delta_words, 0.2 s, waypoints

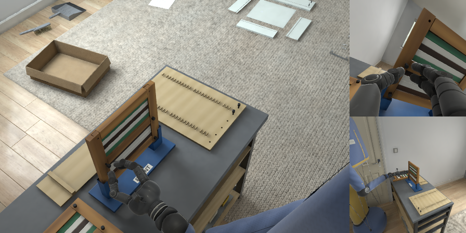R -211 999 618, -71 -3 70, 65 -41 64, 14, tips 0 -19 176, 15 18 178, -15 17 178. Base. Camera 1189, -2 76 65, 100 2 0

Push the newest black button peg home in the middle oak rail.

R right 12 up 10 away 3 close 1t500500500i500500500m500500500 B500500500
